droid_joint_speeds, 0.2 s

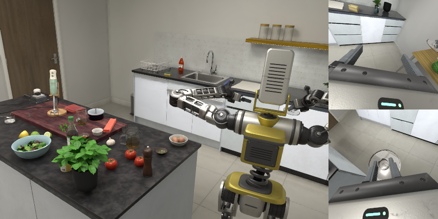R joints 143 60 -117 133 -93 47 46, 424 -124 299, 64 44 -62, 56 -83 0, 31. L joints 138 79 -123 134 -112 31 41, 459 180 303, 78 -53 -34, -56 -83 0, 110. Torso joints 473. Base. Camera -1248 -9 831, 86 38 -36, 41 -91 3

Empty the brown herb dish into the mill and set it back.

[-0.03, -0.05, 0.00, -0.04, -0.02, -0.03, 0.02, 0.81, -0.01, 0.01, -0.01, -0.02, 0.04, -0.02, -0.05, 0.00, 0.000, 0.058, -0.003, -0.10]
